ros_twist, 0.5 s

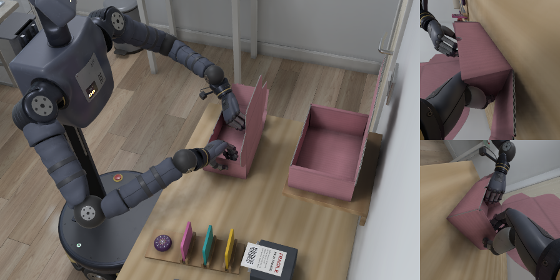R 575 -23 63, 50 21 -84, -4 97 22, 20, tips 16 30 123, 21 67 125, 4 64 126, -13 59 122, -27 61 109. L 583 192 24, 75 12 -65, -11 99 5, 0, tips 12 -41 124, 21 -54 125, 4 -54 125, -13 -54 121, -27 -53 109. Base. Camera 931 -977 1313, -26 62 -74, 94 33 -6

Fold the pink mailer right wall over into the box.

right_twist: {linear: {x: 0.001, y: 0.000, z: 0.000}, angular: {x: 0.15, y: 0.00, z: 0.00}}
right_gripper: {position: 0.001}
right_thumb: {thumb_x: 0.001, thumb_y: 0.017, thumb_z: -0.003}
right_index: {index_x: -0.001, index_y: -0.011, index_z: -0.001}
right_middle: {middle_x: 0.000, middle_y: -0.006, middle_z: -0.001}
right_ring: {ring_x: 0.000, ring_y: -0.003, ring_z: -0.001}
right_little: {little_x: 0.000, little_y: -0.005, little_z: 0.000}
left_twist: {linear: {x: 0.000, y: 0.000, z: 0.000}, angular: {x: 0.00, y: 0.00, z: 0.00}}
left_gripper: {position: 0.000}
left_thumb: {thumb_x: 0.000, thumb_y: 0.000, thumb_z: 0.000}
left_index: {index_x: 0.000, index_y: 0.000, index_z: 0.000}
left_middle: {middle_x: 0.000, middle_y: 0.000, middle_z: 0.000}
left_ring: {ring_x: 0.000, ring_y: 0.000, ring_z: 0.000}
left_little: {little_x: 0.000, little_y: 0.000, little_z: 0.000}
cmd_vel: {linear: {x: 0.000, y: 0.000}, angular: {z: 0.000}}
